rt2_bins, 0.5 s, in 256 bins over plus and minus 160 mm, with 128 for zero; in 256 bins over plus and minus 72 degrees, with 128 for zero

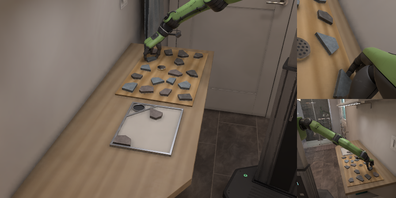R -2 -774 25, -11 -17 -98, 84 -54 0, 30, tips 15 15 124, 15 77 125, 6 43 70, -10 40 62. Base. Camera 1327 33 732, -72 -45 -53, -53 85 1

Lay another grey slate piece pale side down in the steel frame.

0 128 128 141 128 128 128 215 128 128 128 128 128 128 128 128 125 128 129 126 128 128 128
